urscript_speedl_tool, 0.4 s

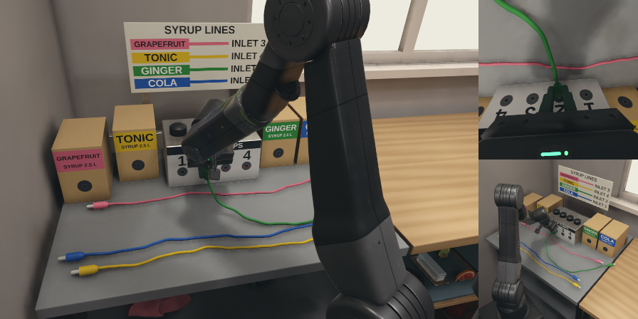R -64 517 802, -12 88 45, -97 0 -25, 16. Camera 575, 2 51 86, 100 -5 0

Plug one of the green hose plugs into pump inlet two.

speedl(in_tool([-0.028, 0.001, 0.013, 0.00, 0.00, 0.00]), a=5)
rq_move(255)
